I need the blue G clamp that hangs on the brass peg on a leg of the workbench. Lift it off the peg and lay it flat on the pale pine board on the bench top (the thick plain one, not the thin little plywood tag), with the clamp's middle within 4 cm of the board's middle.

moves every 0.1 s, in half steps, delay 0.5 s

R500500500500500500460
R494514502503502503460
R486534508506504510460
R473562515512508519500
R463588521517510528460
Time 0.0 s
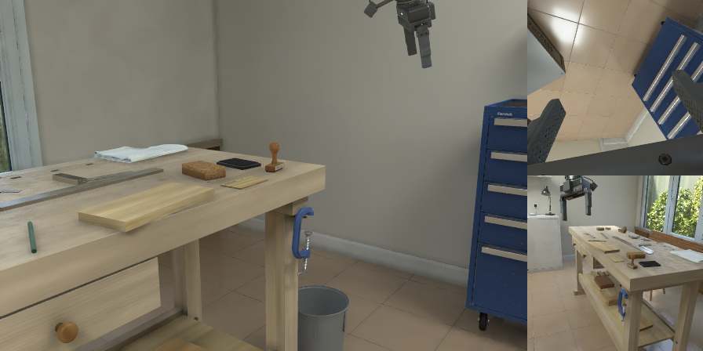C513 R587498538527593524502475597110e626429440

R455606522519512531460
R455612522517512534462
R456612519516510537500
R457610517516510537500
R458610514514510537500
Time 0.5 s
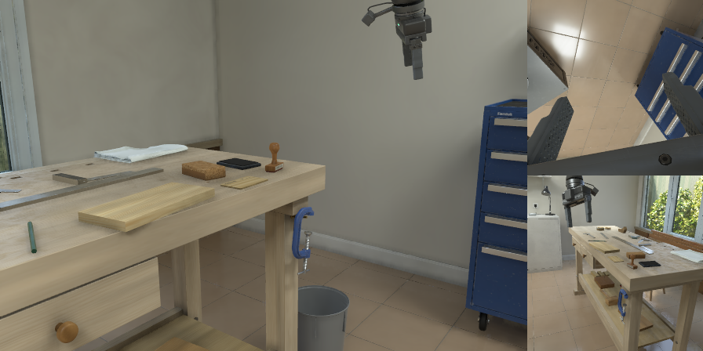C513 R583507540519594529508470595088e626430441

R458612512513508538500
R459612509511508539500
R458612508511508539500
R457610506511506539500
R458610503509506539500
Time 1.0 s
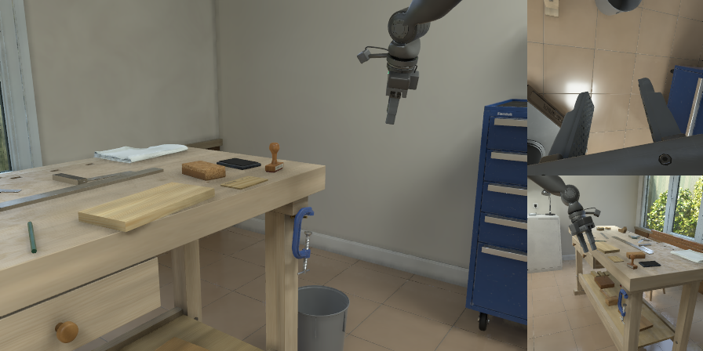C513 R572535545495591541528462588045e622431446

R460610501507504540500
R461610498508504542500e473572603
R462610495508502542500
R459608494506500543500
R462606495505500541500
